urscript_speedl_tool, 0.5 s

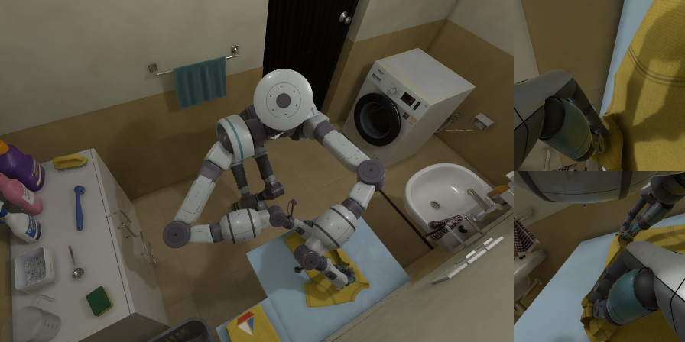R 389 1210 515, 73 56 39, 49 -3 -87, 0, tips 21 52 153, 29 69 155, 6 64 155. L 479 1202 304, 70 60 38, -54 11 83, 0, tips 17 -46 153, 26 -62 154, 6 -63 154. Base. Camera 2055, 5 82 57, 100 -6 0

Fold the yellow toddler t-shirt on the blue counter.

speedl(in_tool([-0.018, -0.002, 0.000, 0.00, 0.06, 0.00]), a=5) # right
rq_move(255) # right
set_thumb([0.000, 0.000, 0.000]) # right
set_index([0.000, 0.000, 0.000]) # right
set_middle([0.000, 0.000, 0.000]) # right
speedl(in_tool([0.021, 0.004, -0.001, 0.00, -0.05, 0.00]), a=5) # left
rq_move(255) # left
set_thumb([0.000, 0.000, 0.000]) # left
set_index([0.000, 0.000, 0.000]) # left
set_middle([0.000, 0.002, -0.001]) # left
set_base([0.000, 0.000, 0.000])
